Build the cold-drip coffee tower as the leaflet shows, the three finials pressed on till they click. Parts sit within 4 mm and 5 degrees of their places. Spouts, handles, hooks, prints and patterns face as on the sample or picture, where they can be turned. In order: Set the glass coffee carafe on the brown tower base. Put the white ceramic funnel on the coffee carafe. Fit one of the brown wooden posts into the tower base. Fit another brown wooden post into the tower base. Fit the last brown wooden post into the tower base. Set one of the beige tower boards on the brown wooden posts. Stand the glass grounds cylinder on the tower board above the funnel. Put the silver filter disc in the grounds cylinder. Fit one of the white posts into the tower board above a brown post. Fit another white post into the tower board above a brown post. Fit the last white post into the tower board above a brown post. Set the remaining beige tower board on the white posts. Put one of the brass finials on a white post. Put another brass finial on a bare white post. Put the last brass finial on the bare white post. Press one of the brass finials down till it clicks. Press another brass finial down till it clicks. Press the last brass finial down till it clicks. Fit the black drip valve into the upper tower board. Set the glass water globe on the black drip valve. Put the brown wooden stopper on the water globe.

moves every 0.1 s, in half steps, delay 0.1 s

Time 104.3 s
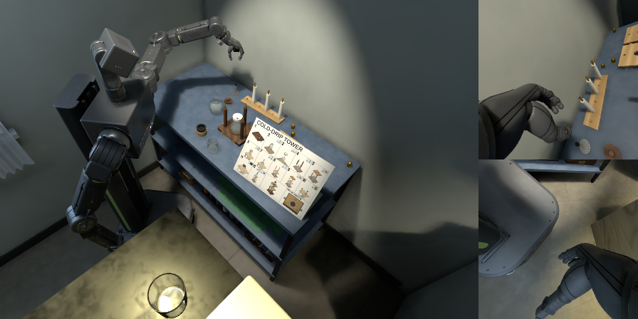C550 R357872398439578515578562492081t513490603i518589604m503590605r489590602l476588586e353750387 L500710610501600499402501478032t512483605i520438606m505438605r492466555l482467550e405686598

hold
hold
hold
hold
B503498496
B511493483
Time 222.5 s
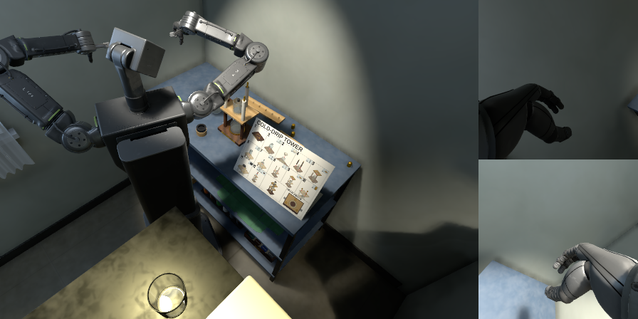C550 R429666573484595528453468582032t512517604i520561605m505561606r492534556l482533550e516651519 L341666529480595526555532423033t512483605i520438606m506438605r491466555l482467550e318618437

B499499511
hold
hold
hold
hold
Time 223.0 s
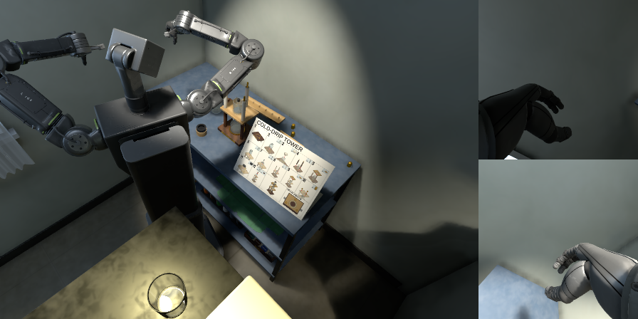C550 R425666573483595527450468581032t512517604i520561605m505561606r492534556l482533550e514651521 L338666526480595525557532425033t512483605i520438606m506438605r491466555l482467550e319618435

hold
R503502501499500503500
R515516510497504506500
R534538530491508514500
R565564549486514521500
R601592566485522528500
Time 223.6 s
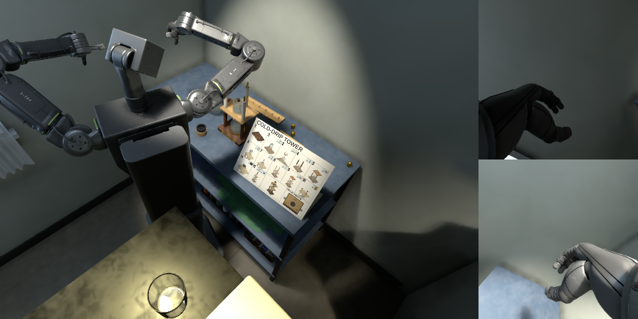C550 R427668575481595526453468582032t512517604i520561605m505561606r492534556l482533550e516654520 L338666526480595525557532425033t512483605i520438606m506438605r491466555l482467550e319618435

R646620574485532531500
R693642570486542530500
R743654552490550524500e583578375 Le502500504
R788652522495558512500e580548349
R824634484503562496500e572504328
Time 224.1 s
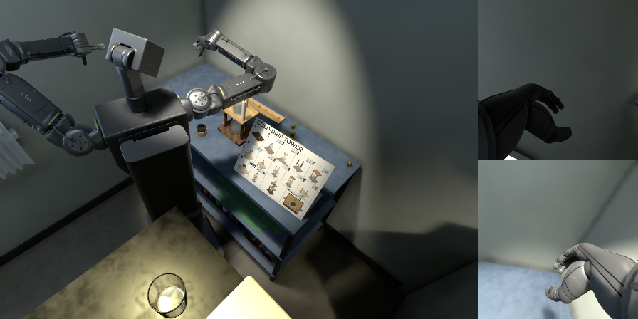C550 R463696591466591522483471594032t513517604i520561605m505561606r492534556l482533550e534674499 L338666527480595525557532425033t512483605i520438606m506438605r491466555l482467550e319618435

R840598444507562483500e553468322 Le502500504
R830554413511556469500e533434331
R801510393511546460500e512416348
R758474388509536457500e496408373
R704452398506528460500e485410404
